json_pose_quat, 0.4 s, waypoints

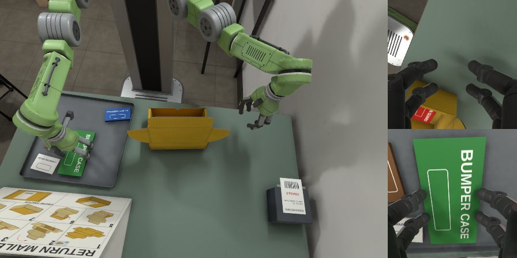R 601 -130 28, 2 1 -100, 5 100 1, 65, tips 19 -41 147, 18 40 146, -18 40 147, -18 -41 147. L 442 473 124, 2 -14 -99, 86 51 -6, 39, tips 18 28 147, 18 -28 147, -18 -28 147, -18 28 146. Base. Camera 825 229 808, -41 6 -91, -7 99 10
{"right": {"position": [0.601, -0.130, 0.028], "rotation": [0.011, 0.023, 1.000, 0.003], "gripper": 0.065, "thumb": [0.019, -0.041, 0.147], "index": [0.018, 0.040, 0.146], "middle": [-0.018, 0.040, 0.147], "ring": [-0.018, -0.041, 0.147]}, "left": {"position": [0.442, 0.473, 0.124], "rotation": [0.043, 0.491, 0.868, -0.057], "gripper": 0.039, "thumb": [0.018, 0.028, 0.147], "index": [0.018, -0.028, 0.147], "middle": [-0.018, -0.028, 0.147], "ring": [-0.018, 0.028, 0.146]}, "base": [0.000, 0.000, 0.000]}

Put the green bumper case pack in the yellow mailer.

{"right": {"position": [0.600, -0.131, 0.032], "rotation": [0.009, 0.023, 1.000, 0.003], "gripper": 0.046, "thumb": [0.019, -0.029, 0.145], "index": [0.018, 0.021, 0.144], "middle": [-0.018, 0.021, 0.144], "ring": [-0.018, -0.021, 0.144]}, "left": {"position": [0.442, 0.473, 0.123], "gripper": 0.040}}
